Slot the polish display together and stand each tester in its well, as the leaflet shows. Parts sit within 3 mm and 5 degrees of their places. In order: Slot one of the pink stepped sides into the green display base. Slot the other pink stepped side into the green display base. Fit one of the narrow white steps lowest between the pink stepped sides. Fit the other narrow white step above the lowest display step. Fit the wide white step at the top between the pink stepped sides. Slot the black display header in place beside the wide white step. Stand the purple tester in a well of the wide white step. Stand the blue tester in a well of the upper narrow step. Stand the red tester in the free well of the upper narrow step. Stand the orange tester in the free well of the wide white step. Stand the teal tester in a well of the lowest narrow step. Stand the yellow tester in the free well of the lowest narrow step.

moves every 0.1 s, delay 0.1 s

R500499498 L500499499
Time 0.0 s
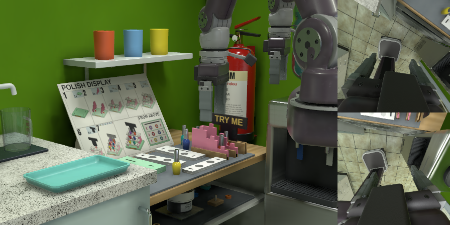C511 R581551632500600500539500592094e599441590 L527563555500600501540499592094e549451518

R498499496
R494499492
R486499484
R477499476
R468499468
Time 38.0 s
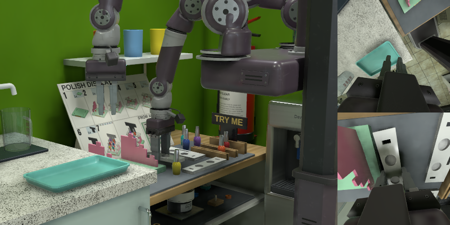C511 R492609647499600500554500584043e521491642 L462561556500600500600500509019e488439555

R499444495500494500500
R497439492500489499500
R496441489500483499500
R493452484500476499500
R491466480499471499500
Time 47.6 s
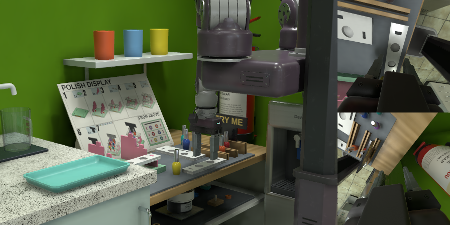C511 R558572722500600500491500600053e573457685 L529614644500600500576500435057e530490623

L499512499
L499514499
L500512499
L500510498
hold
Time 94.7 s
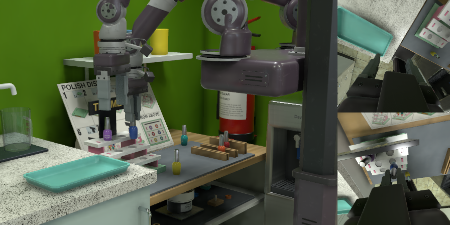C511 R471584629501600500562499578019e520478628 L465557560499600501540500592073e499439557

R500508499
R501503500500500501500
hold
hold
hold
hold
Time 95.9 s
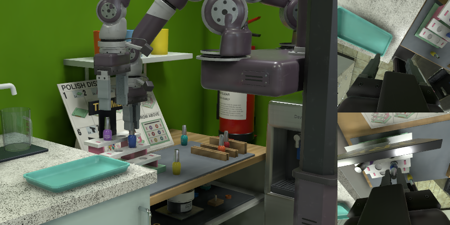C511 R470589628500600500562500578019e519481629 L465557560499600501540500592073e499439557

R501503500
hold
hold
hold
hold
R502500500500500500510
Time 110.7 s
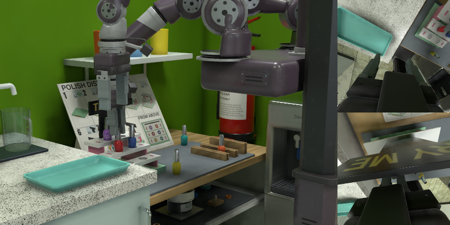C511 R461589617505600495562501578019e516494624 L465557560499600501540500592073e499439557

R501499500
hold
hold
hold
hold
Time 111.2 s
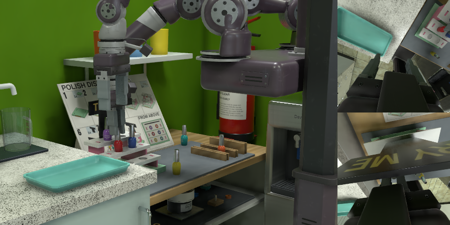C511 R461589617505600494562501578019e516494624 L465557560499600501540500592073e499439557

hold
R502497500
R502495500
R502494500
R502494500501500499500
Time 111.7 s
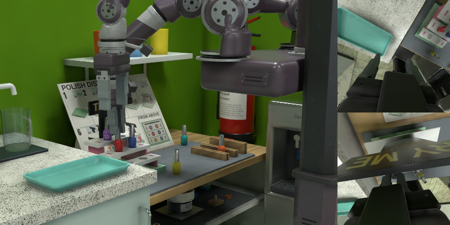C511 R461588617505600494562501578019e516492624 L465557560499600501540500592073e499439557

hold
hold
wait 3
R501499500
R501501500499500501500
R501503500
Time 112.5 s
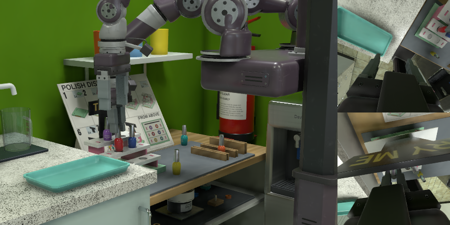C511 R461587617506600495562500579019e516493624 L465557560499600501540500592073e499439557

R501503500
R501503500
R501503500
R502504500
R502505500
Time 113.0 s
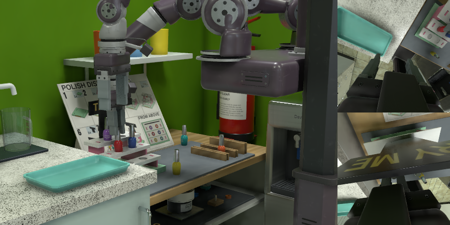C511 R461589617505600494562501578019e516494624 L465557560499600501540500592073e499439557

R501499500
hold
hold
R502499500
hold
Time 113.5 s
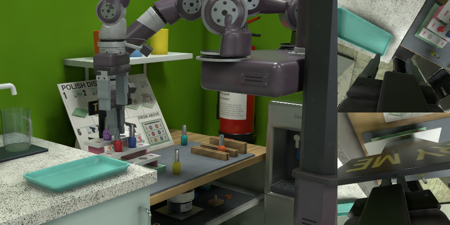C511 R460589617505600494562501578019e516494624 L465558560499600501540500592073e499439557

hold
hold
R502497500
R502495500
R502494500
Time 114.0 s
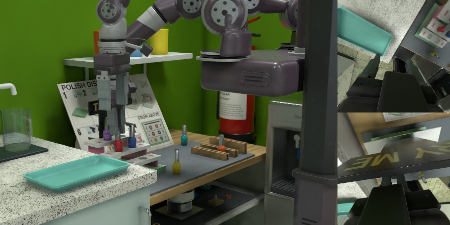C511 R461588617505600494562501578019e516493624 L465557560499600501540500592073e499439557

R502495500
R501496500501500499500
hold
R502499500500500500500
hold
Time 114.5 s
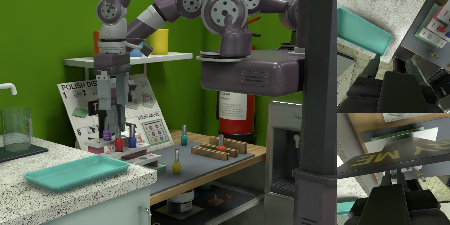C511 R461587617506600495562500578019e516493623 L465557560499600501540500592073e499439557

hold
hold
R501498500
R501498500501500501500
R502498500501500502500
R503498500502500503500
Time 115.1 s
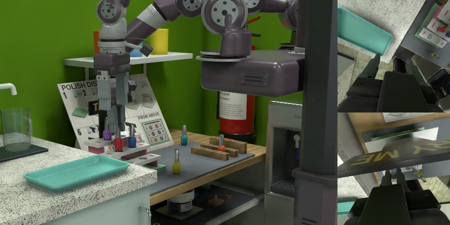C511 R461587617505600496562500578019e516491623 L465557560499600501540500592073e499439557

R503499500502500503500
R502498500502500503500
R502499500501500502500
R502500500
R502502500500500501500
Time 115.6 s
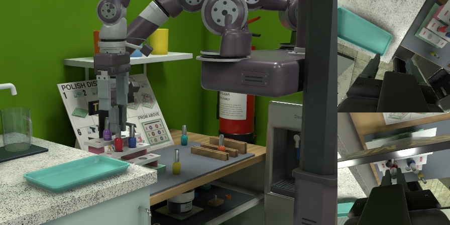C511 R461587617501600498562501578019e517489622 L465557560499600501540500592073e499439557

R501504500
R501504500
R502504500
R501502500
hold
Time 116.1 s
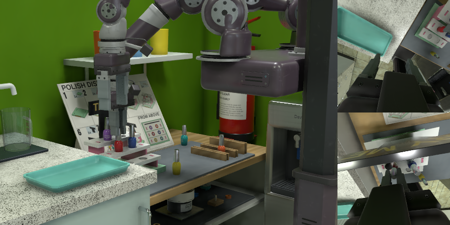C511 R461589617500600498562501578019e517490622 L465557560499600501540500592073e499439557

hold
hold
R501499500
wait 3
R501499500500500500510
R501499500500500500509
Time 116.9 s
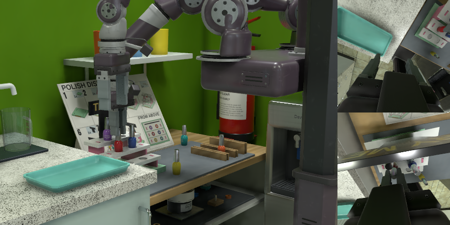C511 R461589617500600498562501578020e517490622 L465557560499600501540500592073e499439557

hold
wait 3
R502494500
R503488501
R504476503501498501500
R508468505501496501500
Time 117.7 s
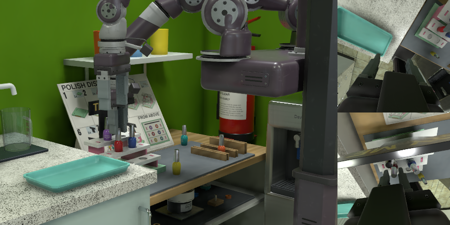C511 R462585618500600499561501579028e518485622 L465557560499600501540500592073e499439557

R517464511501490502500
R528468519502483502500
R539479527503476503500
R548493531502472502500
R552504533501469500500
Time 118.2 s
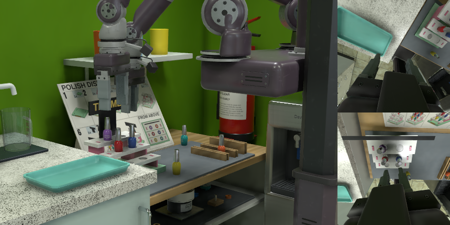C511 R474572626495600501538501593028e527464628 L465557560500600501540500592073e499439557

R553509533499469499503
R553511533497469498500
R553511532494469498500
R553512531492469500500
R552512531490469502500
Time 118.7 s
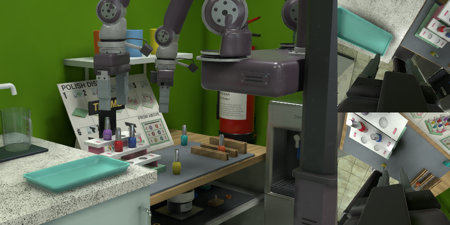C511 R502578645496599490478509597031e535459643 L465557560500600501540500592073e499439557

R552513530490470505500
R551514529489470509500
R549515529490471512500
R547516528492473514500
R546518528495474515500
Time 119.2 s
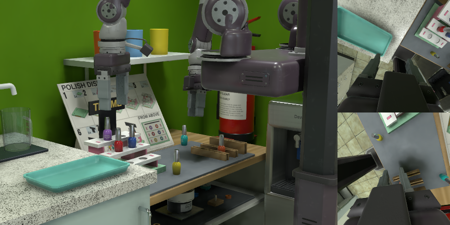C511 R524585660491595471434516573031e552466664 L465557560499600501540500592073e499439557

R544521527497475514500
R537523523499479511500
R528524517500484508500
R516520510502491505500
R507515504503496503500
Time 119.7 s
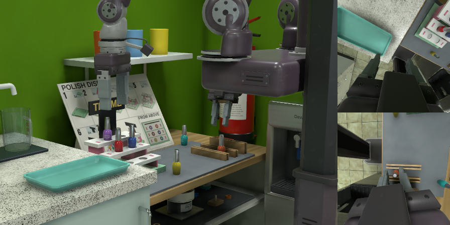C511 R542596672483591461410502544031e565479677 L465557560499600501540500592073e499439557

R503508500
hold
hold
hold
hold
hold
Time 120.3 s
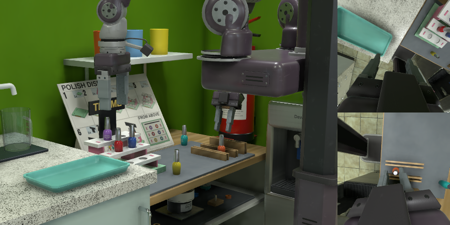C511 R543599673483591463410500543031e565480677 L465557560499600500540500592073e499439557

hold
R500500499
R499500499
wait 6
R500504499
R499509499
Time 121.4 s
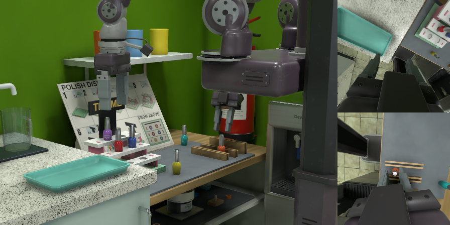C511 R543599672483591463410500543031e564481677 L465557560499600500540500592073e499439557

R499510499
R500509500
R501509500
R501509500
R501508499
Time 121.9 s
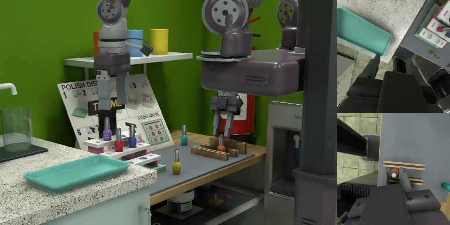C511 R542605672483591463409500542031e564486678 L465557560499600500540500592073e499439557

R501507499
R501504500
hold
hold
hold
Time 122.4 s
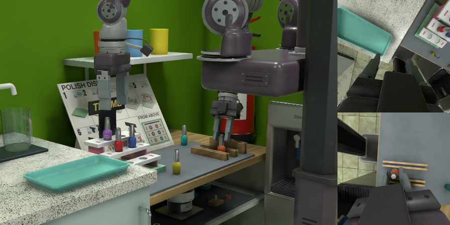C511 R542607672483591463410500543031e563488678 L465557560499600500540500592073e499439557

R500499499500500501478
hold
R501499500500500500500
hold
hold
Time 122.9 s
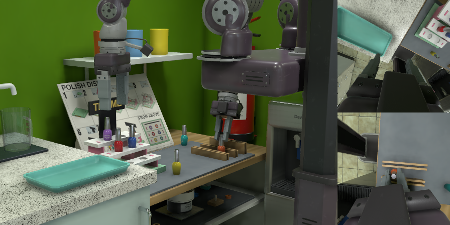C511 R542607673482591463410500543019e564488678 L465557560499600500540500592073e499439557

hold
R501494499
R500487499
R500476497498500498500
R498466493496501496500
R493461481494507493500
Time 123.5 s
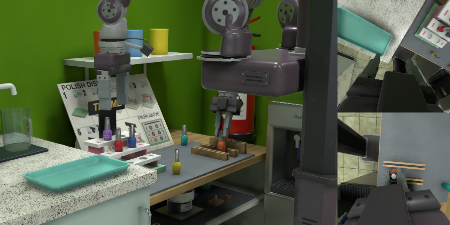C511 R542601672484591462410502543019e563480677 L465557560499600500540500592073e499439557

R486460469494513489500
R481465459495517485500
R477470456497519481500
R474476459500520479500
R473480463503521479500
